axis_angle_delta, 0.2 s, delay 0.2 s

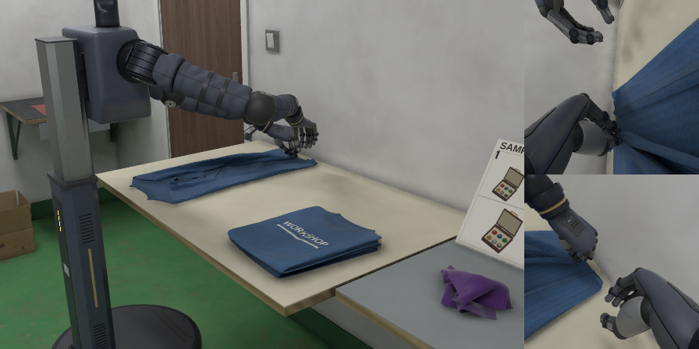R 656 -180 908, 13 5 -99, 90 41 14, 18, tips 15 30 124, 21 63 125, 4 63 125, -13 64 122, -27 65 109. L 735 -30 831, 49 -1 -87, -38 90 -22, 0, tips 15 -37 126, 21 -51 126, 4 -51 126, -13 -47 122, -28 -49 110. Base. Camera -626 -1734 1489, 55 77 -32, 81 -59 -2

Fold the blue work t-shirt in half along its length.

right position: 0.0 0.0 0.0; gripper: 1.8; thumb: 0.0 0.0 0.0; index: 0.0 0.0 0.0; middle: 0.0 0.0 0.0; ring: 0.0 0.0 0.0; little: -0.1 0.0 0.0
left position: 0.1 0.0 -0.2; rotation: 0.65 -0.75 -0.15 0.3; thumb: 0.2 -2.5 -1.0; index: -0.1 1.3 -0.5; middle: 0.1 0.7 -0.3; ring: 0.0 -0.1 0.0; little: 0.0 0.0 0.0
base: 0.0 0.0 0.0
